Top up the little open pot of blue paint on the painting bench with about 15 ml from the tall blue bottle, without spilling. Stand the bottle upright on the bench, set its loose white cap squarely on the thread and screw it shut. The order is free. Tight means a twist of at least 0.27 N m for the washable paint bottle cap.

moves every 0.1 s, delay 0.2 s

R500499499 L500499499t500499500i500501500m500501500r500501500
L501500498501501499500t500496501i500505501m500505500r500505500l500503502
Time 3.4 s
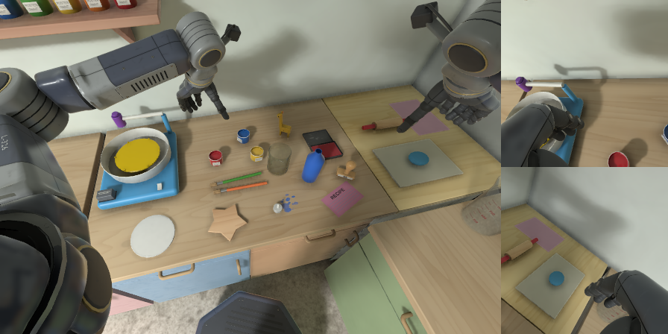C553 R589576338497599515592497539096t515488623i521606624m504606625r487607622l472604602e620550269 L472599374525597503576482437096t515512623i521394624m504394625r487393622l472396602e411554317

L504501496503503497500t500495501i500506501
L508502493506506495500t500494501i500505501m500505500r500505500l500503502
L513503489510510492500t500493501m500501500r500504500l500503502
L517505487512512489500t500484502i500508501m500504500
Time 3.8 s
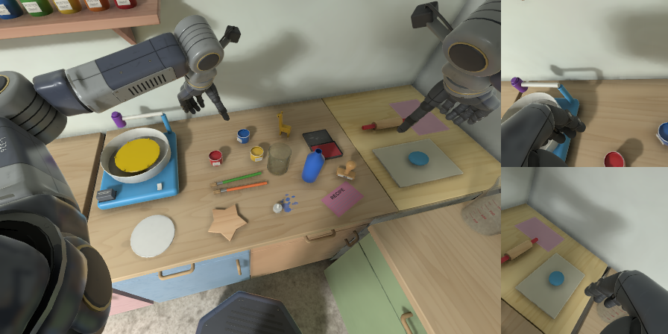C553 R589576338497599515592497539096t515488623i521606624m504606625r487607622l472604602e620549269 L473600373528596505573482434094t515508624i521400625m504398625r488398622l472398604e410555316

L519505485513514487500t500495501i500502500m500502500r500501500
L520506485514515487500t500505499i500498499e479525480
L521506485515515487500i500496499e482526479
L521507485515515487500e485531477
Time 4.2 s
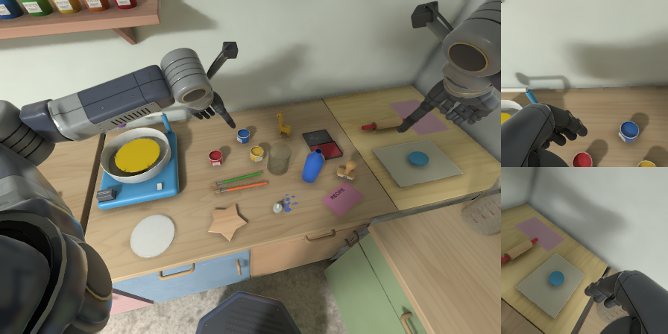C553 R589576338497599515592497539096t515488623i521606624m504606625r487607622l472604602e620549269 L482602368545588515556485419079t515497626i521405626m504402625r488401622l472402606e403564311

L521507485514515487500e487535475
L521506486514515487500e489536473
L521506486514515486500e493537471
L521507486514513487500e498539471
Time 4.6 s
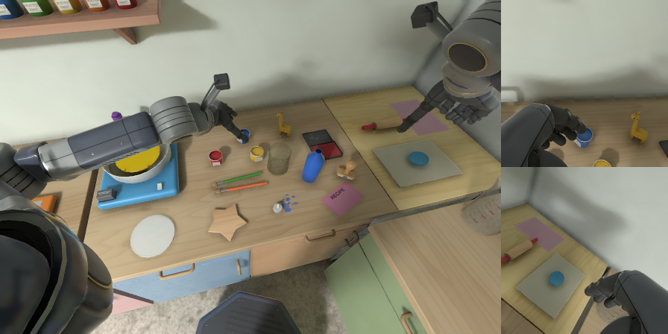C553 R589576338497599515592497539096t515488623i521606624m504606625r487607622l472604602e620549269 L492604362565573521534496406088t515505624i521402625m504402625r488401622l472402606e396577300

L522508486513510488500e506540474
L524509485509504491500e518546479
L526511485505496494500e532553482
L529513484501488496500e547557485
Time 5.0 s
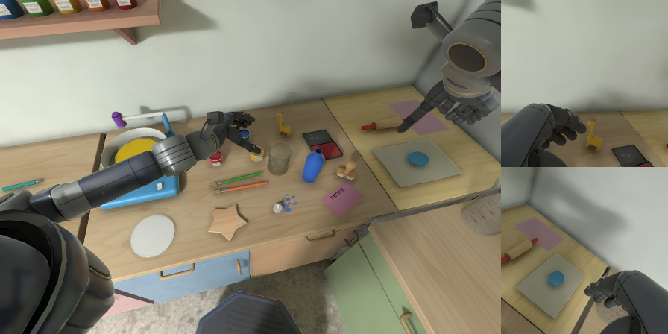C553 R589576338497599515592497539096t515488623i521606624m504606625r487607622l472604602e620550269 L503607357580556521518511402088t515505624i521402625m504402625r488401622l472402606e395594288

L530514484498482498500
L529513485496480499500
L527513486495481500500e560529496
L524513486496481500500e551516506
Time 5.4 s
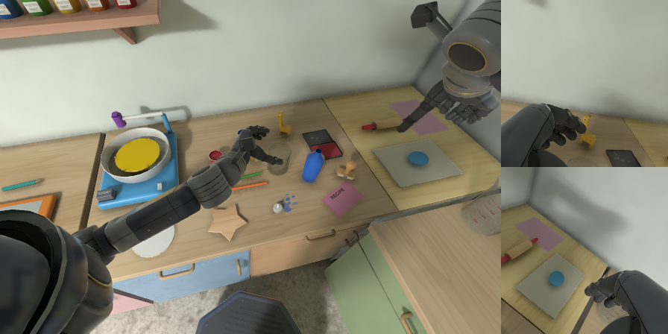C553 R589576338497599515592497539096t515488623i521606624m504606625r487607622l472604602e620550269 L515613351577552537537510408088t515505624i521402625m504402625r488401622l472402606e414617281

L523513487496482500500e545505517
L524512487496482500500e544498523
L526513488497483500500e546493524
L527516489497483499500e547490522
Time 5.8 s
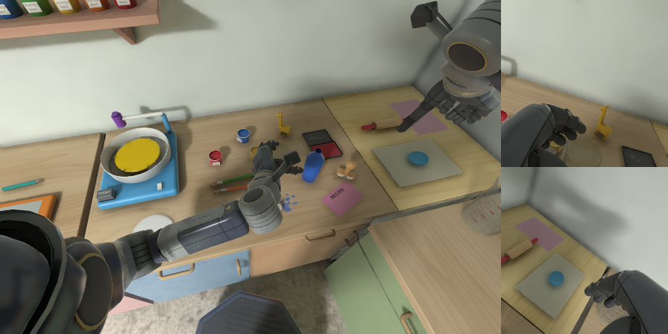C553 R589576338497599515592497539096t515488623i521606624m504606625r487607622l472604602e620550269 L525619347564555553562504421088t515505624i521402625m504402625r488401622l472402606e437626283

L525520494497486499500
L521523500498491500500
L516524506499496500500
L511524510
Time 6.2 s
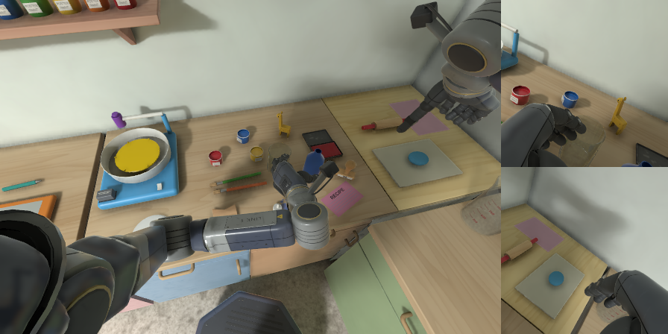C553 R589576338497599515592497539096t515488623i521606624m504606625r487607622l472604602e620550269 L536627344551557565578500438088t515505624i521402625m504402625r488401622l472402606e456622292

L507520510
L504513506
L502506502
hold
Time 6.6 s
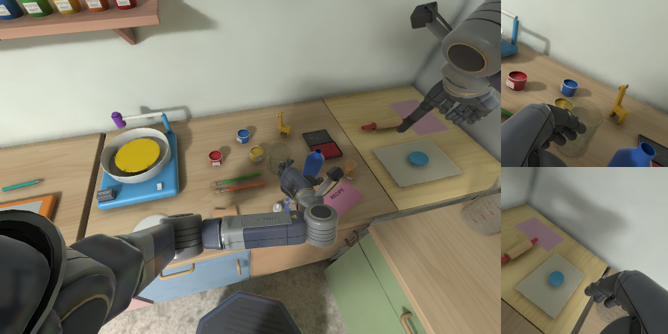C553 R589576338497599515592497539096t515488623i521606624m504606625r487607622l472604602e620550269 L541637349549557566580500440088t515505624i521402625m504402625r488401622l472402606e462621293

hold
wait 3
L498499499
hold
hold
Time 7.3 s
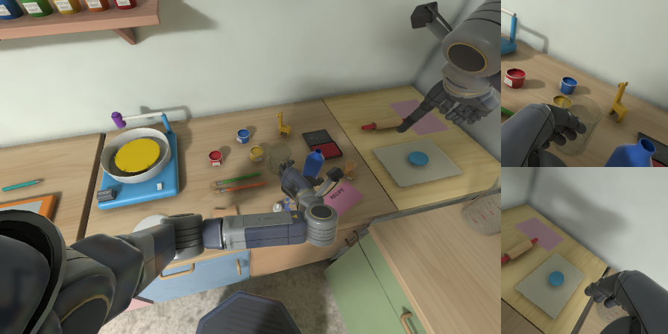C553 R589576338497599515592497539096t515488623i521606624m504606625r487607622l472604602e620550269 L541638349550557565580500439088t515505624i521402625m504402625r488401622l472402606e462621293

Rt500501501i500499501m500498500r500498500l500499501 L503504505t500498500i500503500m500502500r500502500l500502501
Rt500510501i500490501m500490500r500490500l500493504 L508510511t500494500i500506500m500505500r500505500l500505502
Rt500512501i500487501m500488500r500488500l500492504 L513516517i500506500m500505500r500505500
Rt500514501i500487500m500488500r500489500l501492504 L515519521t500495500i500506500m500505500r500505500l500503501e517489511
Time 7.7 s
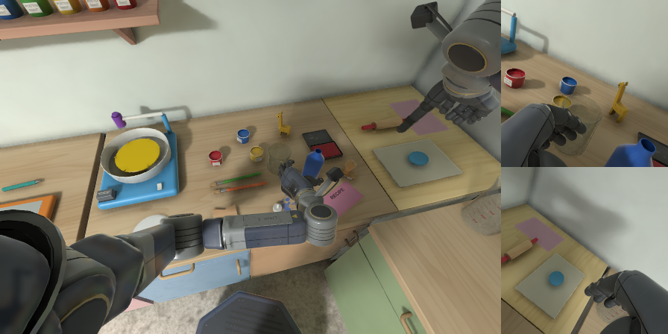C553 R589576338497599515592497539096t515488623i521605624m504606625r487606622l472604602e620550269 L542639350550557565580500439087t515504624i521403625m504402625r488402622l472403606e462621293

Rt500513500i500488500m500488500r500488500l501492503 L515519522t500495500i500506500m500505500r500505500l500506501
Rt500511500i500495500m500488500r500489500l500492503 L513517519t500495500i500506500m500505500r500505500l500509501
Rt500509500i500495500m500497500l500492502 L510513514t500495500i500506500m500505500r500505500l500508501
Rt500502500i500497500m500498500r500498500 L506508509t500495500i500506500m500505500r500505500l500506500
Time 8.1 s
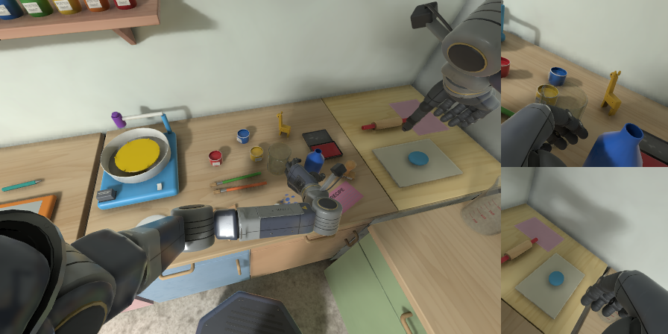C553 R589576338497599515592497539069t515505625i521588625m504590625r488591622l473594608e620550269 L548647359549557566580500440073t515497624i521411625m504409625r488408622l472409608e469617297

Rt500507500i500495500m500497500r500499500l500497500 L503504504t500495500i500506500m500505500r500505500l500506500
Rt501519497i500490499m500492499r500499500 Lt500495500i500505500m500505500r500505500l500505500
Rt500503500i500498500m500499500 Lt500495500i500500501m500505500r500505500l500506500
Rt500492500i500503500m500501500 Lt500496500i500499500m500505500r500505500l500506500
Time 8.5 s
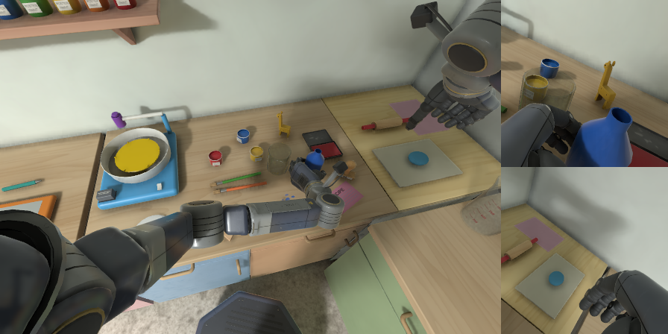C553 R589576338497599515592497539055t515513624i521583625m504584625r488584622l473585610e620550269 L552651364550557565580500440059t515491624i521419625m504415625r488415622l472420609e473615298

Lt500501500m500505500r500505500l500506500
Lt500501500m500505500r500505500l500506500
Lt500493500i500503500m500501500l500496500
Lt501478497i500510499m500503499
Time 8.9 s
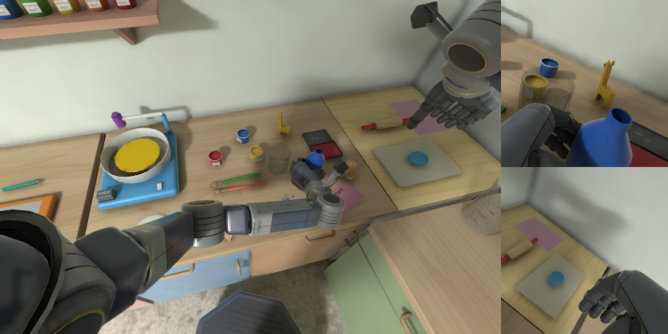C553 R589576338497599515592497539053t515514624i521581625m504582625r488583622l472585609e620550269 L552651364550557565580500439054t515488624i521419625m504421625r488421622l472427609e474615298

Lt502466492i500516497m500506498
L499499500t503466491i499518497m500510497
L499498500t503466491i499521496m500513497r500505499l501502500
L499495500
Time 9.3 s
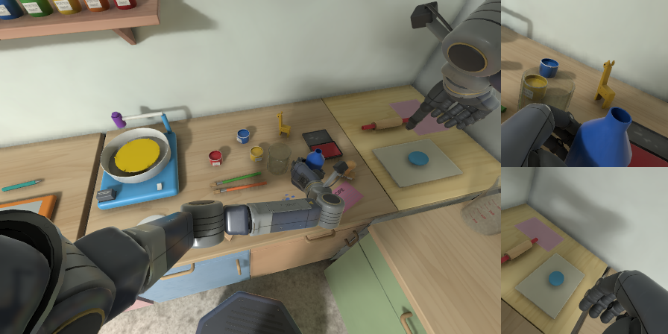C553 R589576338497599515592497539055t515512624i521582625m504582625r488583622l472585609e620550269 L552651364550557565579500439049t515484624i521420625m504420625r488424622l472424609e474615298

L499487499
L499477499
R498499498 L499468499
L498460499
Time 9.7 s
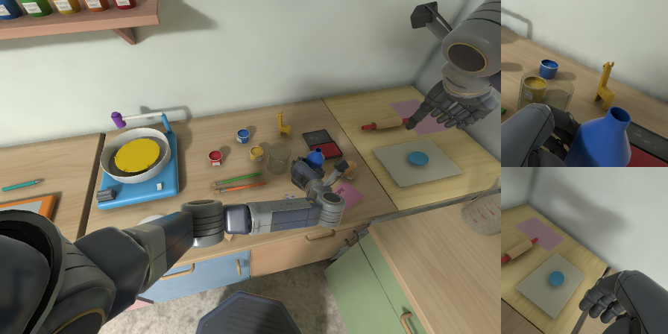C553 R589576338497599515592497539055t515512624i521582625m504582625r488583622l472585609e620550269 L552649364550557565580500439048t515484624i520421625m504421625r487425621l473426609e473615298

L497458500e498491511
L495460502500501500500e496491513
L487466507500504501500
R498500499 L478472513500507502500
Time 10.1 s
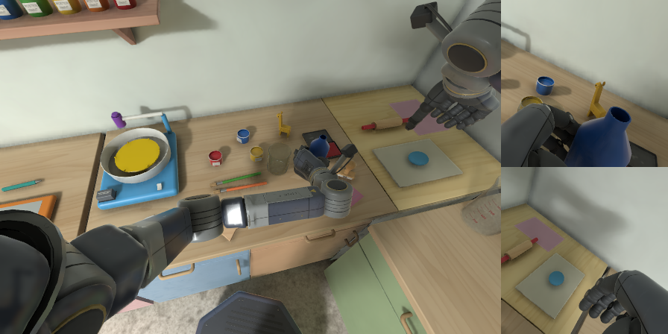C553 R589576338497599515592497539055t515512624i521582625m504582625r488583622l472585609e620550269 L551634364550557565580500439048t515484624i520421625m504421625r487425621l473426609e472612301

R494502499500497499500e501497498 L467480520500510504500
R490506498500493499500e502495495 L459485525501513504500
R483512497500488499500e503492492 L455489527501515504500
R477518497499483499500e503492492 L454489528500515505500
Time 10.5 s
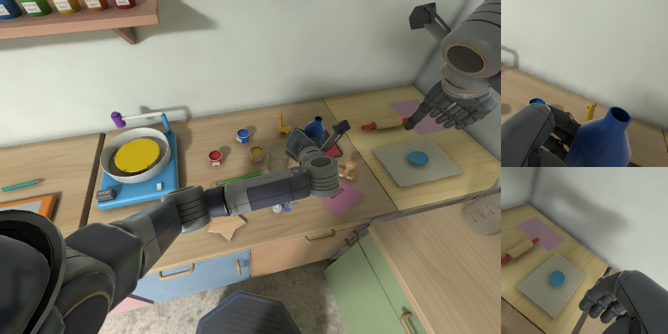C553 R588576338497599515591497541055t515512624i521582625m504582625r488583622l472585609e620549269 L543622369554560560573503432048t515484624i520421625m504421625r487425621l473426609e462612305

R474523496499480498500e502498495 L455490528500515506500
R471526496499477498500e502509498 L455490529500515507500e458491500
R469526496499476498500e502515501 L455492529499515511500e461484506
R469526497499476498500 L455494529499514514500e464477510
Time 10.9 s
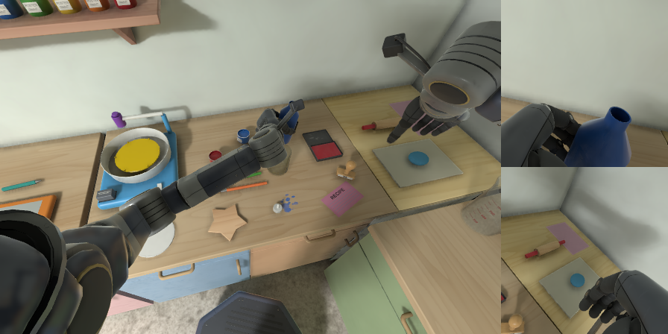C553 R579584337496599513579495561055t515512624i521582625m504582625r488583622l472585609e621546266 L524618381561564546555508417048t515484624i520421625m504421625r487425621l473426609e441614303

R469526497499476498500e500524503 L455495528499514516500e467471513
R470526496499476498500e500525503 L456496528498514518500e471466515
R470527496499477498500e499519503 L457497528498514519500t503464489i500521496m500513497l500502500e477464516
R470526496500477499500e498515504 L460499526498514519500e483466514
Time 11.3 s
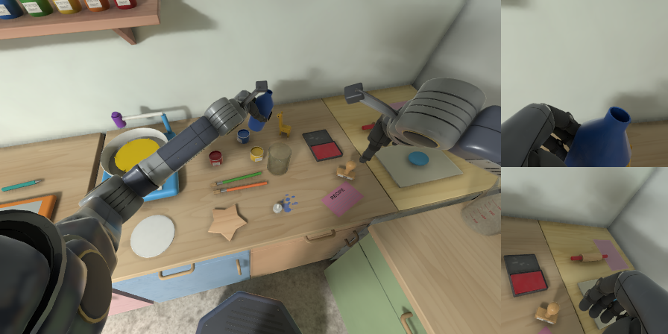C553 R566596336495599509551494586055t515512624i521582625m504582625r488583622l472585609e622554266 L504616394556577531533514407048t515484624i520421625m504421625r487425621l473426609e424605306

R470526496499476499500e497514504 L465503522499511517500e490473511
R470526496499476498500e496513506 L472507518499509515500e496480509
R470526496500477498500e495513508 L481515512499506513500e502489507
R470526496499477498500e494512509 L489520507500504511500e505496505
